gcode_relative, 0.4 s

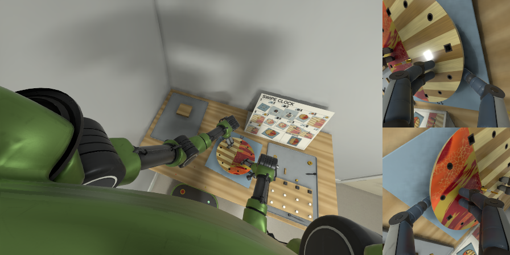R 394 -238 900, 25 35 -90, 51 74 43, 47, tips 0 -33 146, 12 32 147, -12 31 147. L 507 -78 900, -24 -35 -91, 52 75 -42, 47, tips 0 35 145, 12 -30 146, -12 -29 146. Base. Camera 94 20 1828, 43 16 -89, 34 -94 0

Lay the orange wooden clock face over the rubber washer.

T1 G91 G1 X0.0 Y0.0 Z-0.3 A0.0 B0.0 C0.0 S51.8
T1 M100 (thumb) 0.0 -5.5 -0.4
T1 M100 (index) 0.0 5.0 -0.2
T1 M100 (middle) 0.0 4.4 -0.1
T2 G91 G1 X0.0 Y0.0 Z0.0 A0.0 B0.0 C0.0 S47.4
T2 M100 (thumb) 0.0 4.9 0.6
T2 M100 (index) 0.0 -4.7 -0.1
T2 M100 (middle) 0.0 -3.7 -0.6
